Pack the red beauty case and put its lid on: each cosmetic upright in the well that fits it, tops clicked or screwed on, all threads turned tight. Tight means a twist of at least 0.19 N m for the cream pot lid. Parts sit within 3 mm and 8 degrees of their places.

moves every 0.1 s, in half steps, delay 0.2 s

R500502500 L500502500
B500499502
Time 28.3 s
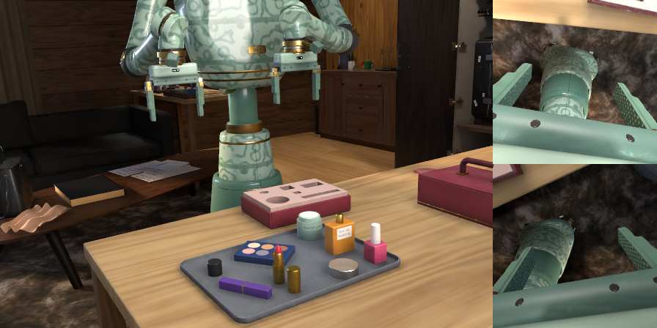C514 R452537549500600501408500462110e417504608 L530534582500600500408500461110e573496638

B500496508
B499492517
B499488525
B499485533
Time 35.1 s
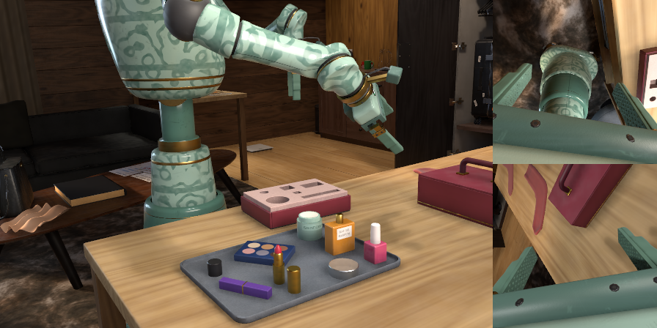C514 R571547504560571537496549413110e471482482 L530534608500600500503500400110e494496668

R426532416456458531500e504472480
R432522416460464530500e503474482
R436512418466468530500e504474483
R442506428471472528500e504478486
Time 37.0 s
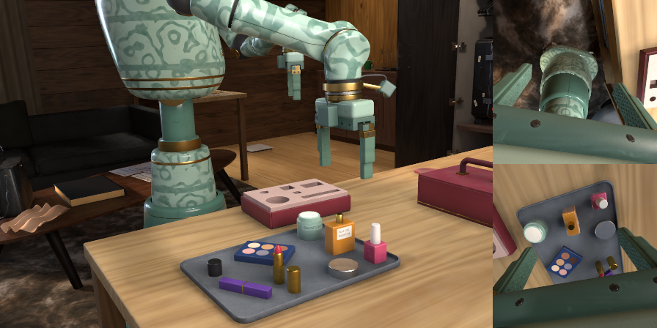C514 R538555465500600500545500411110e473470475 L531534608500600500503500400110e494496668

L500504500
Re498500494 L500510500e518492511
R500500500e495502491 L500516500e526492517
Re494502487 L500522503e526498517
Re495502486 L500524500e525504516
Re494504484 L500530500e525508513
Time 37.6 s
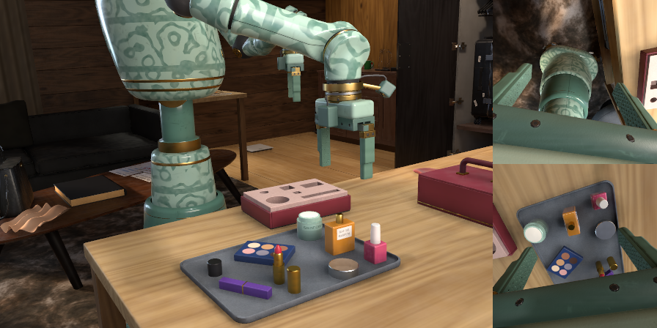C514 R538555465500600500545500411110e473471474 L531536608500600501503501400110e497495670

Re493504483 L499534501e525514513
Re493506483 L499538501e525516513
R500500500e493506483 L500542500e525518510
Re493506483 L501542501e525520510
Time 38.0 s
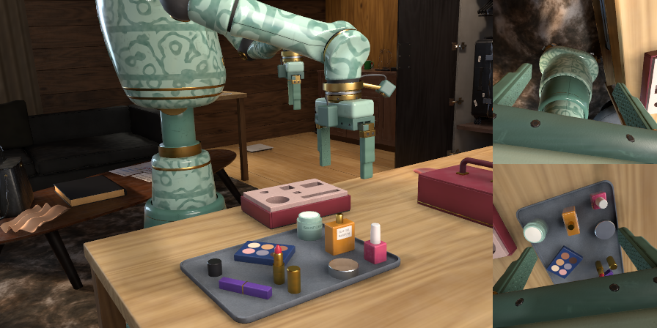C514 R538555465500600500545500411110e471473472 L531542608500600500503500400110e501498673

Re495506483 L500544500e525522510
Re495504483 L500544500e524524509
Re495504486 L500544500e524524509
Re495504486 L499544501e524522509
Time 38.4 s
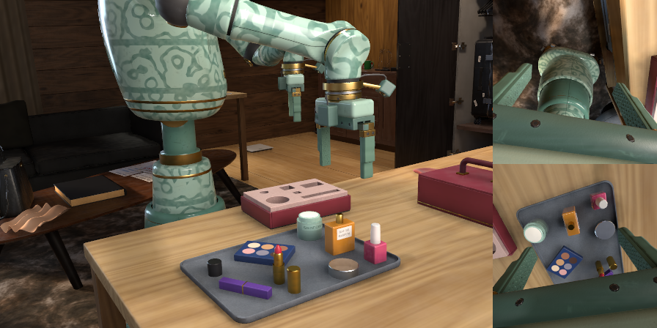C514 R538554465500600500545500411110e470476468 L530551608500600500503500400110e505503675

Re497502487 L499542501e524522509
Re498502489 L500538500e525522507
R499504501e498500489 L500536500e524518506
Re498498491 L500532500e522512504
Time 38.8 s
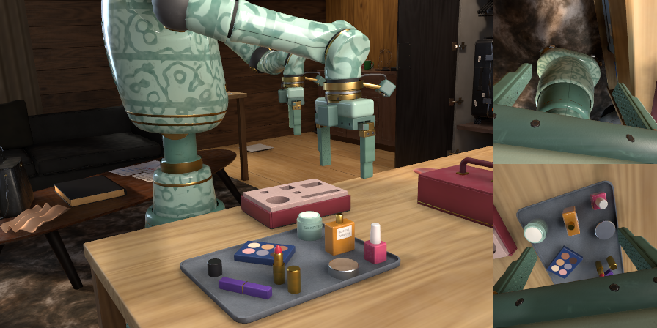C514 R538554464500600500545499411110e469477465 L530560608500600500503500400110e509509677

Re499498493 L500526500e521506506
Re500498494 L499522501e520502504
R500504500 L501518501e517496504
L501512501e517490504
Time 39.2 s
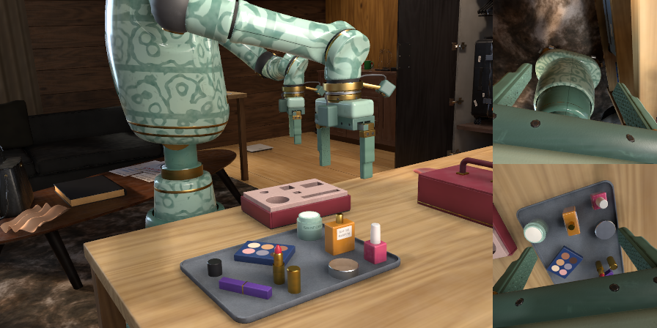C514 R538555465500600500545500411110e469478464 L530567608500600500503500400110e514513678

Le513486502
hold
hold
hold
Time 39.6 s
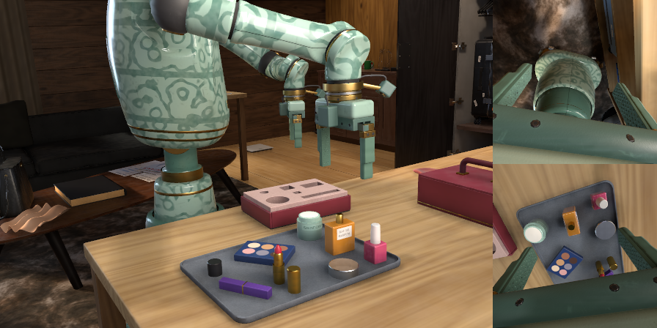C514 R538555465500600500545500411110e469479463 L531569608500600500503500400110e516513679

hold
R514522485500500500460
R527542471500498500460
R538556461500498500460 L500504500
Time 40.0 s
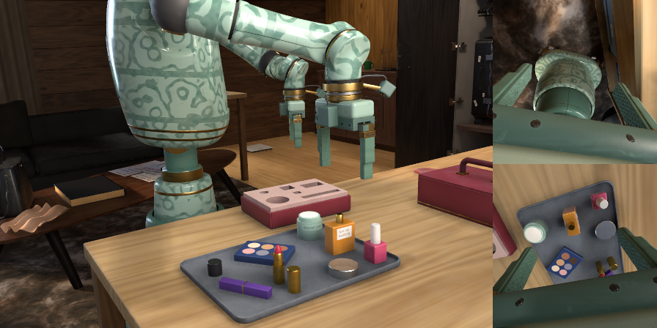C514 R538555465500600500545500411110e469479463 L531569608500600500503500400110e516512679

R544562459500498500474
R536566465
R526562475
R514540485
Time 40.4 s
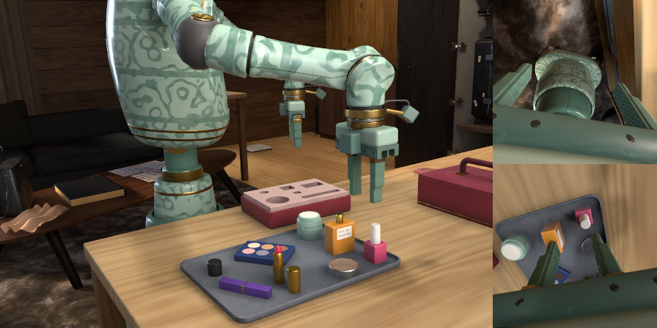C514 R547567456500600501546501411044e477494469 L531569608500600500503500400110e516513679

R503516495
hold
hold
R503524500
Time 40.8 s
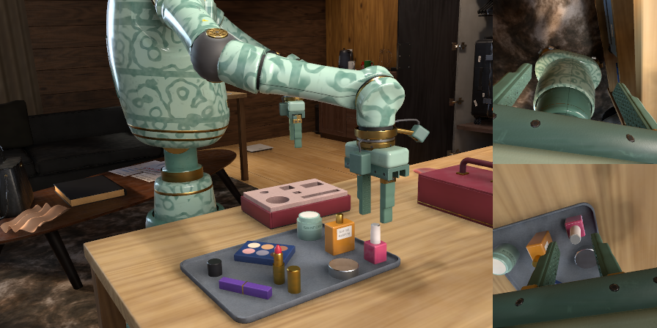C514 R549574454500600501546501411044e483500474 L531569608500600500503500400110e516513679

R503546500497502500500
R503554500
R500552500
R500544500
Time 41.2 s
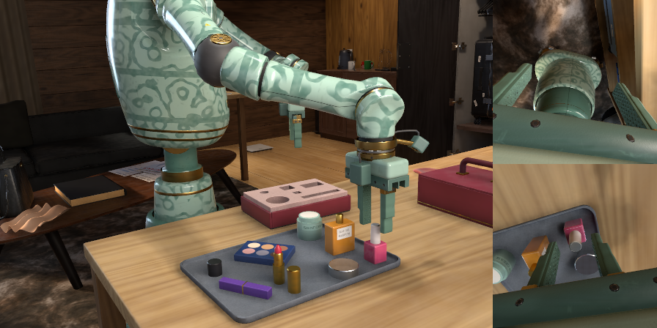C514 R550580454500600499546500411044e484503475 L531569608500600500503500400110e516513679

R501534499
R501520499
R500508500
hold
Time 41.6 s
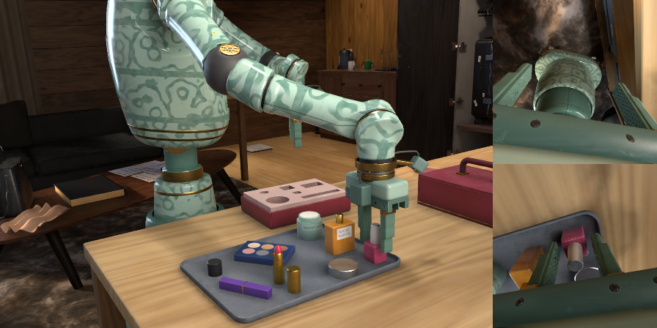C514 R550588454500600500545500411044e488507480 L531569608500600500503500400110e516513679

hold
R499502499500500500460
R500502500500500500460
R500502500500500500464
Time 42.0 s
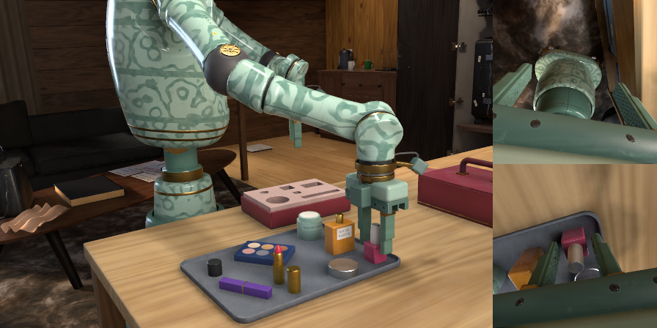C514 R550588454500600499545499411044e488507480 L531569608500600500503500400110e516513679

hold
R500498500
R500474500
R500448500
R497424505
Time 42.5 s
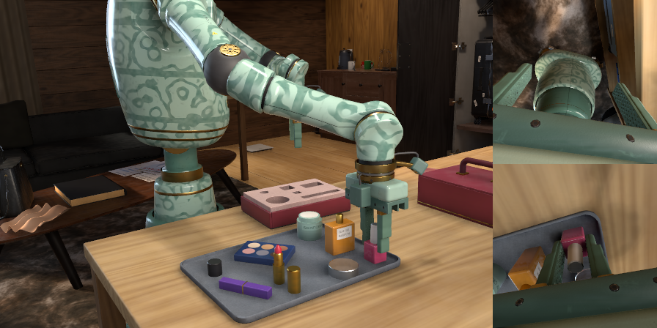C514 R550588454500600499545499411029e488507480 L531569608500600500503500400110e516513679

R492412515503500500500
R482430543
R473458572
R466484591
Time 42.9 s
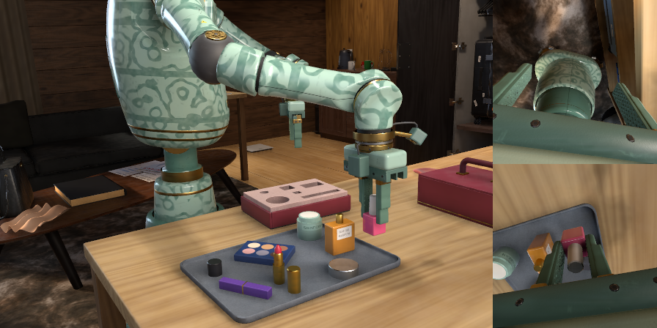C514 R549573455500600499545499411029e481500473 L531569608500600500503500400110e516513679

R461500598501502501500
R461506601
R461508598
R463510600503500500500
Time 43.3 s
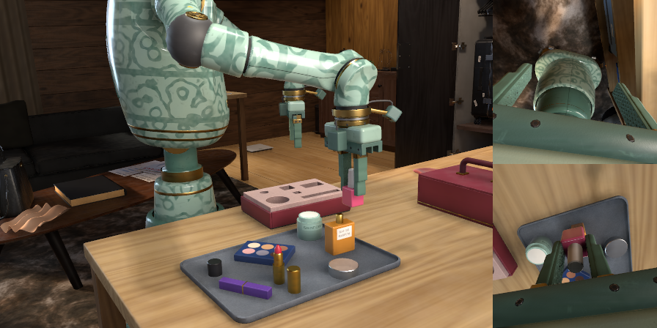C514 R542567473500600499545499411029e473492467 L531569608500600500503500400110e516513679

R463508600
R461508601
R461508598
R463508597501502501500
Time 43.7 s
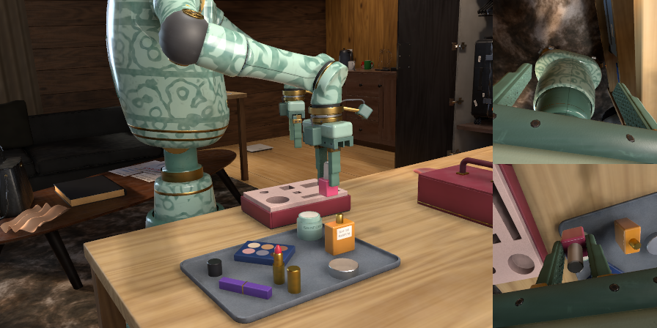C514 R534568495500600499545499410029e471492467 L531569608500600500503500400110e516513679

R463508597
R463508597
R464508596
R466508589
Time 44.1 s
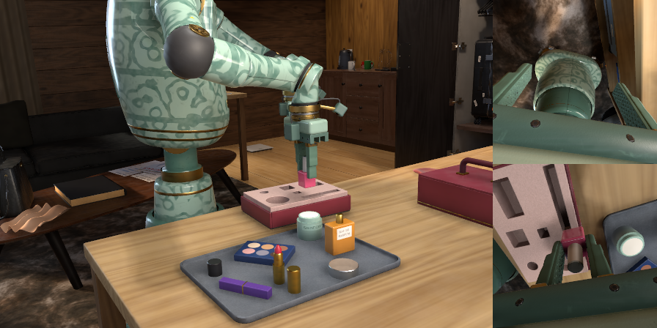C514 R525570516500600499544499410029e472499470 L531569608500600500503500400110e516513679

R470508577
R482518546
R495526515
R499522501
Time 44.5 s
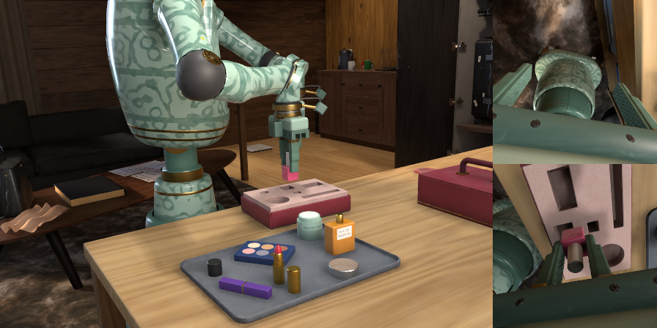C514 R518571535500600499544500410029e475510477 L531569608500600500503500400110e516513679

hold
hold
hold
hold
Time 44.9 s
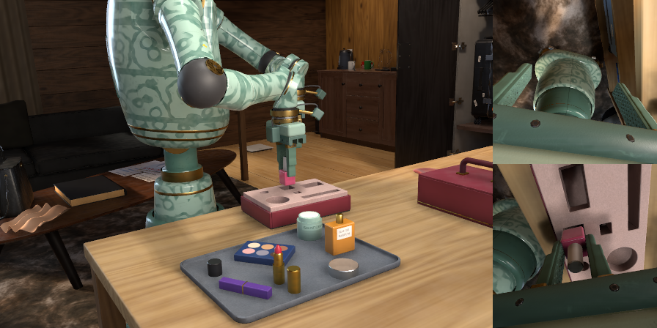C514 R517574537500600500544500410029e475513479 L531569608500600500503500400110e516513679

R499504499
R497508497
R497510500
R499512501
R500516500
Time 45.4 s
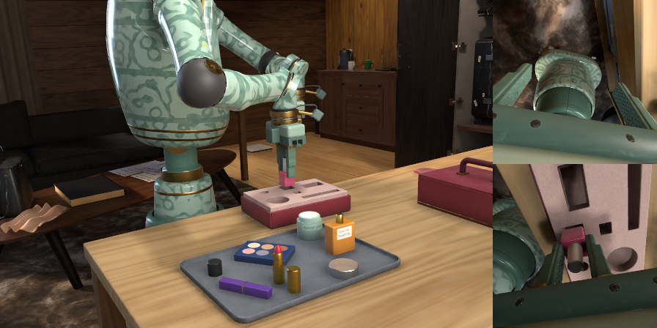C514 R517575537500600500544500410029e475513479 L531569608500600500503500400110e516513679

R499518499
R499512499
R500506500
hold
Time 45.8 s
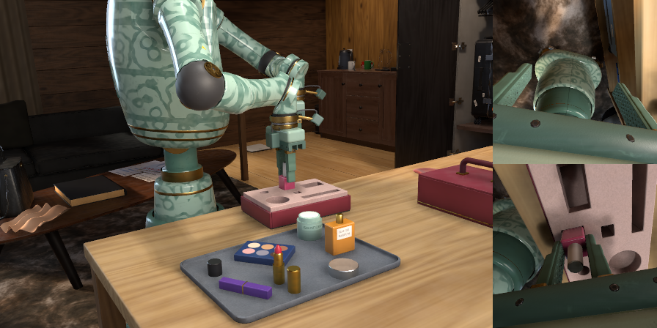C514 R516578537500600500544500410029e474514480 L531569608500600500503500400110e516513679

hold
R500512500
R500522500
R500522500
R500516500
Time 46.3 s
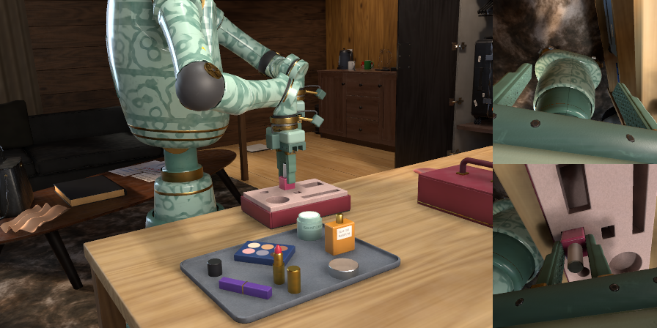C514 R517579537500600500544500410029e474514480 L531569608500600500503500400110e516513679

hold
hold
R500504500500500500514
hold
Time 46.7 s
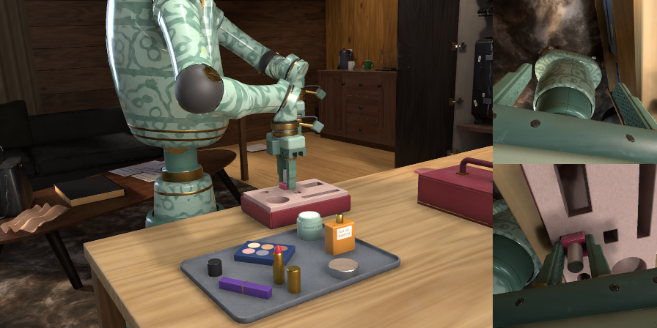C514 R517582537500600500544500410029e473516481 L531569608500600500503500400110e516513679

hold
hold
R497496500
R497468500
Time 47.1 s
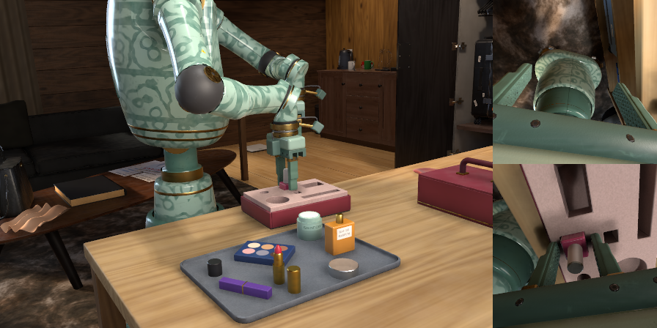C514 R517582537500600500544500410043e473516481 L531569608500600500503500400110e516513679

R502438496
R506424476
R511428453
R519456425e486430454
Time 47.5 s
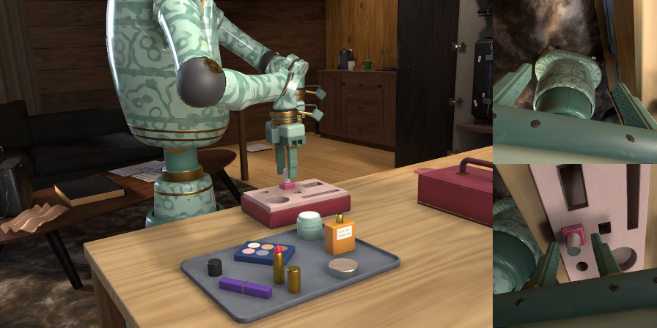C514 R517573536500600500544500410043e475512479 L531569608500600500503500400110e516513679

R524488404
R526506394
R528508393
R528508393
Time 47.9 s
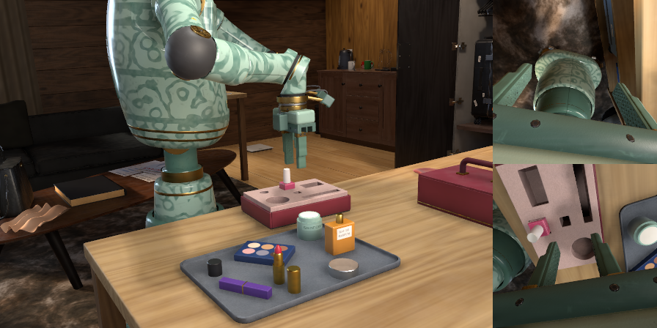C514 R522565519500600500544500410043e472499470 L531569608500600500503500400110e517513679

R528508393
R528510395
R528510395
R526510397
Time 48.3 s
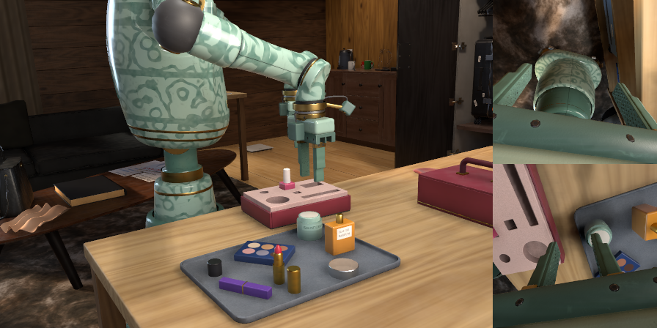C514 R528567495500600500544500410043e469487465 L531569608500600500503500400110e517513679

R526512397
R521522412
R515532433
R511524464499498499500
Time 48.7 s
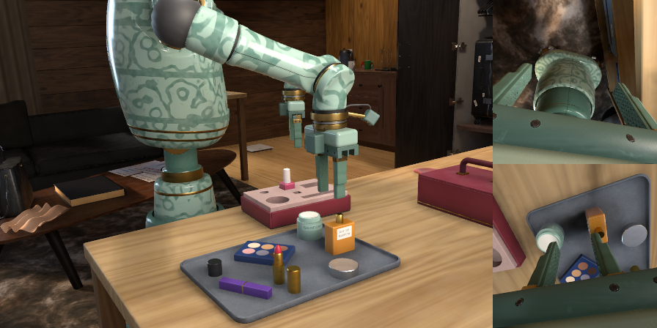C514 R534569472500600500544500410043e469485464 L531569608500600500503500400110e516513679

R504510489
hold
hold
R500530503
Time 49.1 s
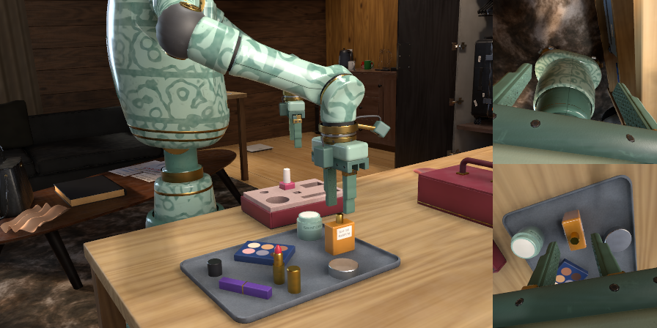C514 R536573466500600500544500410043e470489466 L531569608500600500503500400110e517513679

R501558501
R501562501
R500548500
R499528501
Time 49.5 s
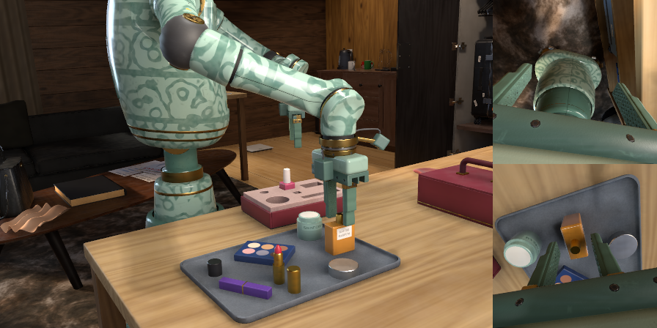C514 R536581466500600500544500410043e471494467 L531569608500600500503500400110e517513679

hold
hold
R500502500
R500502500500500500460
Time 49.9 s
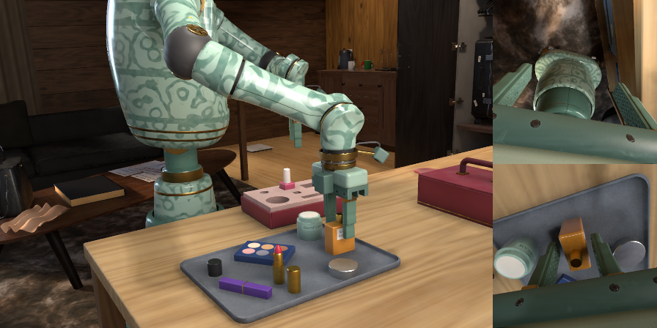C514 R536585466500600500544500410043e472498469 L531569608500600500503500400110e517513679

R500502500500500500460
R500502500500500500460
R500502500500500500490
R500498500500500500490
R500474500500500500490
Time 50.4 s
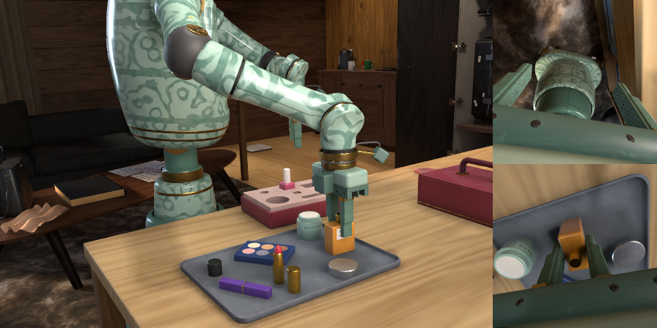C514 R536585466500600500544500410027e472498469 L531569608500600500503500400110e517513679

R500448506
R498434525
R497434554500500500500
R496456581
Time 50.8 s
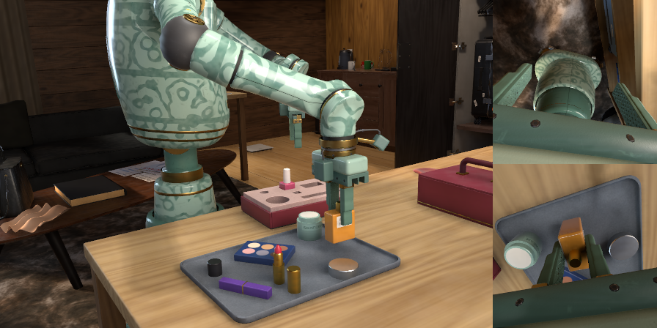C514 R536578467500600500544499410027e471494467 L531569608500600500503500400110e517513679

R494482599
R495496606
R496498607
R496498605
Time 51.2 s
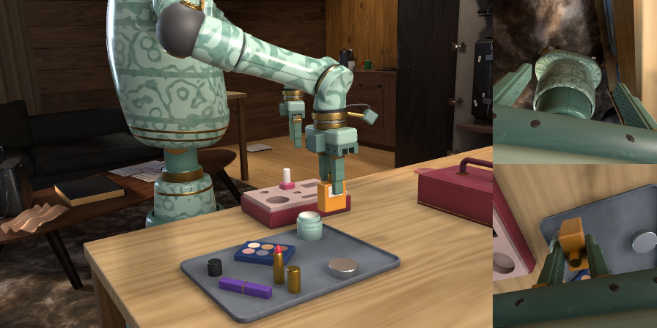C514 R535569485500600499544499410027e470488466 L531569608500600500503500400110e517513679

R496496607
R496496607
R496498605500502500500e532552533
R496498605e536552540
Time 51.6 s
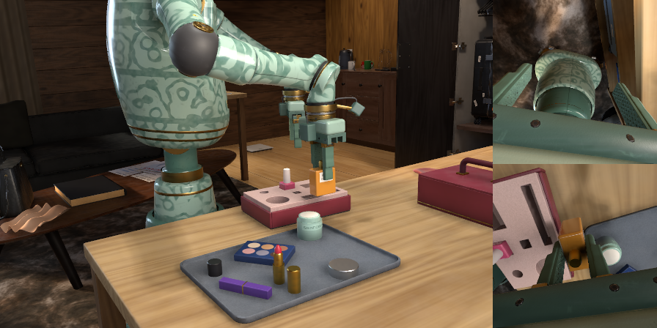C514 R534569509500600499544499410027e474497469 L531569608500600500503500400110e517513679

R496498605
R495496597
R496500586
R498512552503500500500
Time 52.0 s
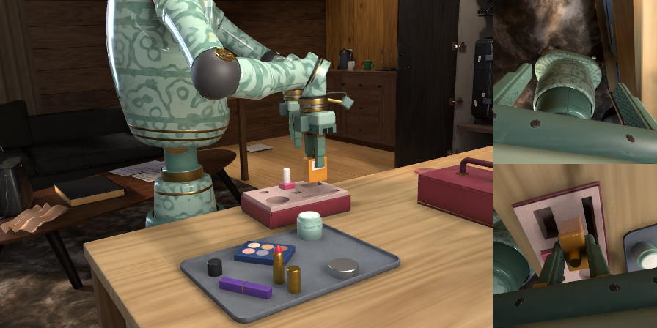C514 R533568532500600499543499410027e482509478 L531569608500600500503500400110e516512679

R498524515
R497520500 L499502499
hold
hold
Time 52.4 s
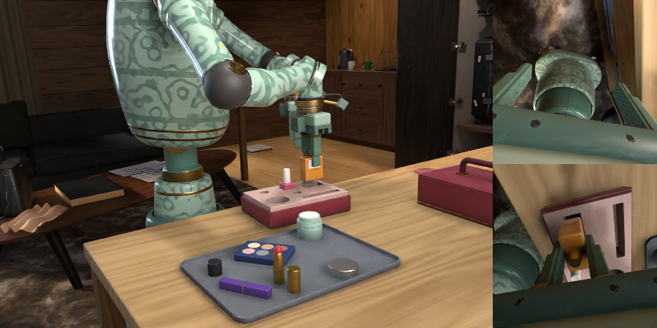C514 R532570541500600500544500410027e487515485 L531569608500600500503500400110e516513679

hold
R500506500
R500512500
R500514500500498500500
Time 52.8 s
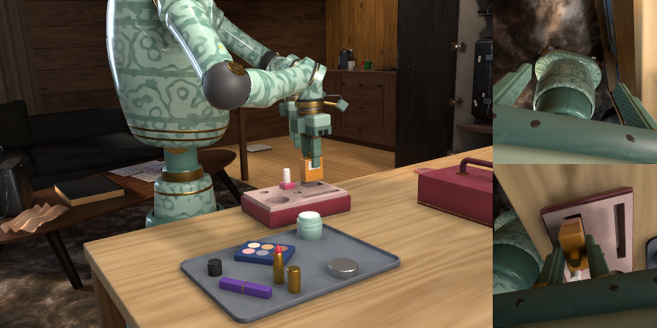C514 R533571541500600500544500410027e486515485 L531569608500600500503500400110e516513679

R500512500
R500514500
R500518500
hold
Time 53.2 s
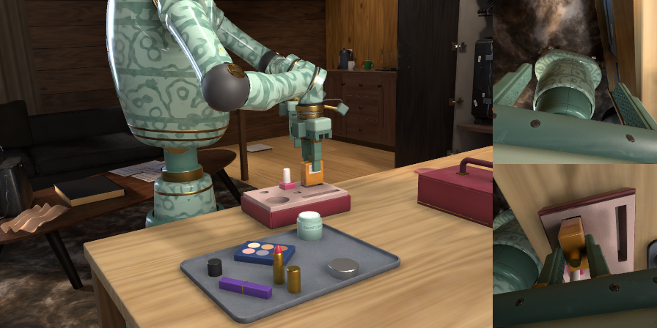C514 R533573541500600500544500410027e486516486 L531569608500600500503500400110e516513679

hold
hold
hold
R499514499
R500526500
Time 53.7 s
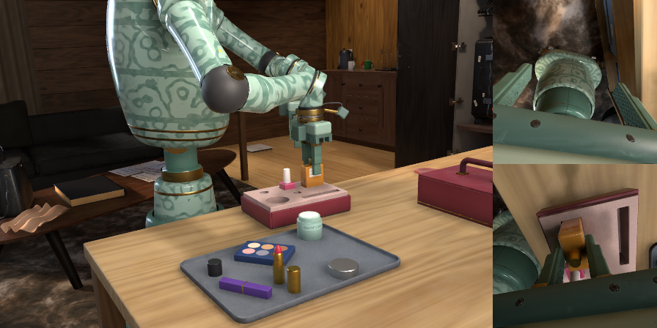C514 R533575541500600500544500410027e485517486 L531569608500600500503500400110e516513679

R500528500
R499522499
R497516500
R500512500
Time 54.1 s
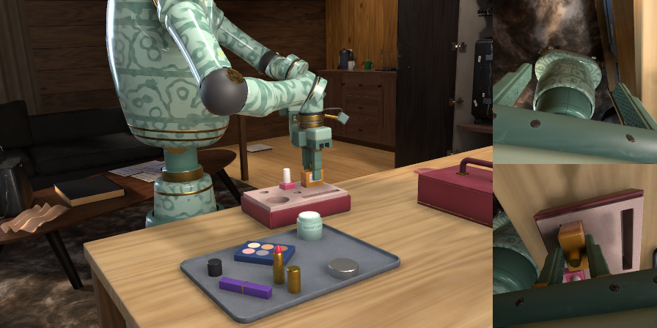C514 R533579541500600500544500410027e485518487 L531569608500600500503500400110e516513679

R500508500
hold
R500502500499500499500
hold
